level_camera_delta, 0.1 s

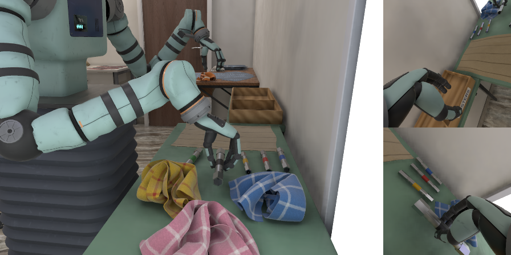R 62 251 564, 0 100 0, 99 0 -16, 12, tips 12 21 105, 18 45 106, 3 46 105. L 76 103 1133, 0 100 0, -83 0 56, 39, tips 13 -13 104, 18 -66 105, 4 -65 105. Base. Camera 297, 0 29 96, 100 1 0

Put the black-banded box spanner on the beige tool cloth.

R507484524500500500488t501517495i499488495m500495498 L500500500500500500499t500500500i500500500m500500500 B500500500
